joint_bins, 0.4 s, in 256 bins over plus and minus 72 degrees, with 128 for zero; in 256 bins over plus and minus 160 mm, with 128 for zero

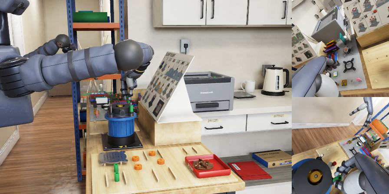R joints 103 35 -101 88 129 -61 -51, 527 -59 192, 0 1 -100, -9 100 1, 5, tips 15 36 125, 24 55 126, 6 57 125, -10 43 56, -22 41 51. L joints 66 71 -41 126 70 -91 47, 471 305 240, 0 0 -100, -100 0 0, 96, tips 15 12 123, 21 -106 124, 4 -106 125, -13 -107 122, -28 -104 102. Torso joints 635. Base. Camera -62 -1149 446, 52 83 -20, 85 -53 -1

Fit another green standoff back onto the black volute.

125 128 127 129 126 131 127 0 128 128 128 128 128 128 128 128 128 128 128 128 128 128 128 128 128 128 128 128 128 128 255 128 128 128 128 128 128 128 128 128 128 128 128 128 128 128 128 128 128 128
